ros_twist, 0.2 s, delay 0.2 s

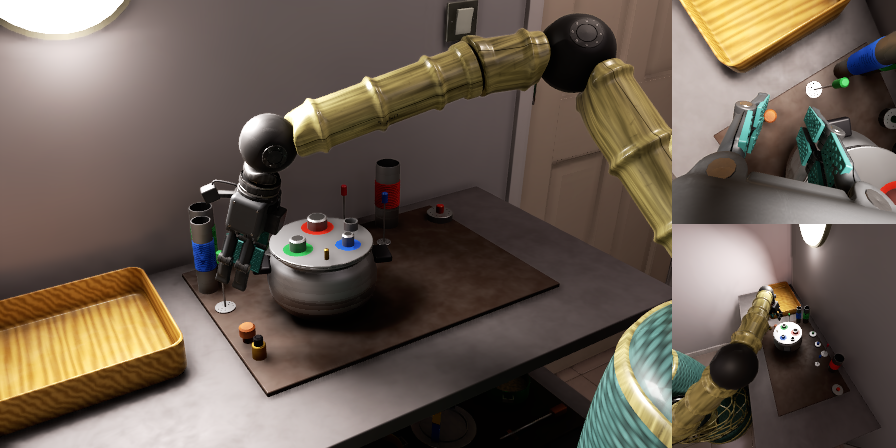R 757 144 144, 24 14 -96, 51 -86 0, 49. Base. Camera -68 653 702, 67 -59 -45, -66 -75 -2

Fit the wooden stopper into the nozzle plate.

twist: {linear: {x: -0.009, y: 0.014, z: -0.087}, angular: {x: 0.02, y: -0.06, z: -0.04}}
gripper: {position: 0.049}
cmd_vel: {linear: {x: 0.000, y: 0.000}, angular: {z: 0.00}}
